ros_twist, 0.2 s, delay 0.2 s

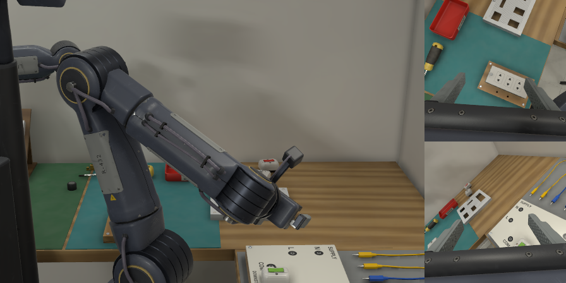R 230 -378 203, 90 -4 -44, -24 -88 -41, 109. L 441 41 201, 31 -39 -87, -78 -62 0, 99. Base. Camera -839 -609 726, 89 30 -35, 32 -95 0

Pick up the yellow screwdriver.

right_twist: {linear: {x: 0.144, y: 0.122, z: -0.001}, angular: {x: 0.38, y: -0.07, z: 0.73}}
right_gripper: {position: 0.062}
left_twist: {linear: {x: 0.169, y: 0.119, z: -0.096}, angular: {x: -0.01, y: -0.01, z: -0.27}}
left_gripper: {position: 0.038}
cmd_vel: {linear: {x: 0.000, y: 0.000}, angular: {z: 0.00}}
